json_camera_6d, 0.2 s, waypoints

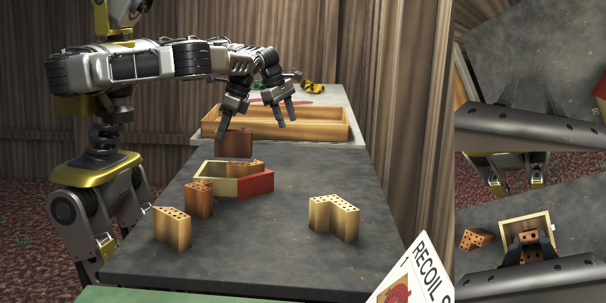R -17 -52 1439, -33 89 31, 16 -27 95, 34. L 192 -99 1631, 33 91 25, -65 42 -63, 48. Base. Camera 505, -1 -96 -27
{"right": {"position": [-0.017, -0.052, 1.439], "rotation": [-0.929, -0.366, 0.049, 0.157, -0.271, 0.950], "gripper": 0.034}, "left": {"position": [0.192, -0.099, 1.631], "rotation": [0.680, -0.043, -0.732, -0.654, 0.416, -0.632], "gripper": 0.048}, "base": [0.000, 0.000, 0.000]}

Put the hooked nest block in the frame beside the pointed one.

{"right": {"position": [-0.014, -0.048, 1.439], "rotation": [-0.930, -0.364, 0.049, 0.156, -0.270, 0.950], "gripper": 0.023}, "left": {"position": [0.192, -0.099, 1.631], "rotation": [0.681, -0.043, -0.731, -0.654, 0.416, -0.632], "gripper": 0.048}, "base": [0.000, 0.000, 0.000]}
